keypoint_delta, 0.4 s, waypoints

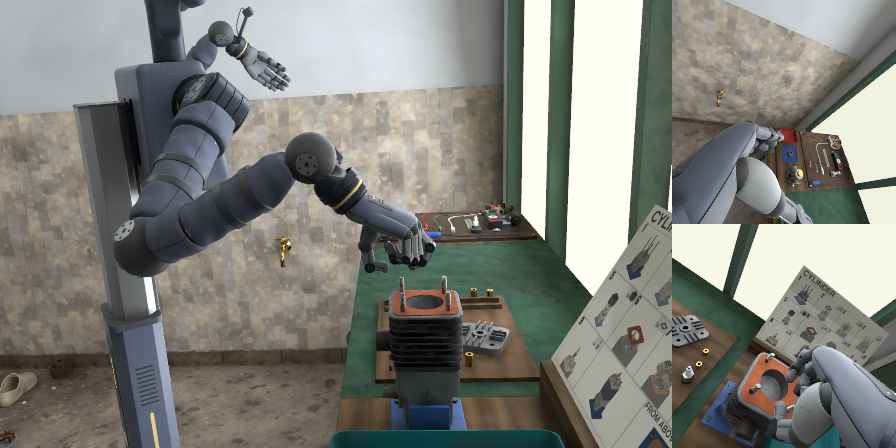R 75 311 851, 7 100 6, 99 -7 -10, 15, tips 17 26 107, 17 69 108, 6 44 74, -10 40 67, -21 39 60. L -158 21 1869, 82 54 -17, 1 -32 -95, 96, tips 15 12 123, 21 -106 124, 4 -106 125, -13 -107 122, -28 -104 102. Base. Camera 576, -2 26 97, 100 7 0

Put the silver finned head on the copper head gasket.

R500498500496501500505501499t500500500i500500500m500500500r500500500l500500500 L500500499 B500500500
